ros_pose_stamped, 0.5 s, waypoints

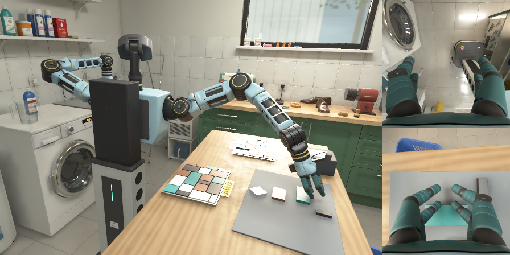R -40 -816 40, -3 -50 -87, -100 5 0, 19, tips 19 -18 131, 19 18 131, -19 18 131, -19 -18 131. L 300 350 200, -1 1 -100, 0 -100 -1, 112, tips 19 66 131, 19 -66 131, -19 -66 131, -19 66 131. Base. Camera -899 -647 522, 89 33 -32, 36 -93 3
right_pose: {position: {x: -0.0401, y: -0.8161, z: 0.0397}, orientation: {x: 0.664, y: -0.701, z: 0.178, w: 0.189}}
right_gripper: {position: 0.0193}
right_thumb: {thumb_x: 0.0187, thumb_y: -0.0177, thumb_z: 0.1313}
right_index: {index_x: 0.0186, index_y: 0.0178, index_z: 0.1309}
right_middle: {middle_x: -0.0186, middle_y: 0.0177, middle_z: 0.1309}
right_ring: {ring_x: -0.0186, ring_y: -0.0178, ring_z: 0.1308}
left_pose: {position: {x: 0.3000, y: 0.3495, z: 0.2000}, orientation: {x: -1.000, y: -0.002, z: 0.004, w: 0.004}}
left_gripper: {position: 0.1117}
left_thumb: {thumb_x: 0.0186, thumb_y: 0.0661, thumb_z: 0.1310}
left_index: {index_x: 0.0186, index_y: -0.0661, index_z: 0.1311}
left_middle: {middle_x: -0.0186, middle_y: -0.0661, middle_z: 0.1311}
left_ring: {ring_x: -0.0186, ring_y: 0.0661, ring_z: 0.1310}
base: {forward: 0.0000, left: 0.0000, turn_left: 0.000}

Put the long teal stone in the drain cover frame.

right_pose: {position: {x: -0.0390, y: -0.7895, z: 0.0499}, orientation: {x: 0.685, y: -0.723, z: 0.060, w: 0.065}}
right_gripper: {position: 0.1049}
right_thumb: {thumb_x: 0.0187, thumb_y: -0.0603, thumb_z: 0.1318}
right_index: {index_x: 0.0186, index_y: 0.0606, index_z: 0.1314}
right_middle: {middle_x: -0.0186, middle_y: 0.0605, middle_z: 0.1314}
right_ring: {ring_x: -0.0186, ring_y: -0.0606, ring_z: 0.1313}
left_pose: {position: {x: 0.2996, y: 0.3492, z: 0.2003}, orientation: {x: -1.000, y: -0.002, z: 0.003, w: 0.003}}
base: {forward: -0.0002, left: 0.0001, turn_left: 0.000}
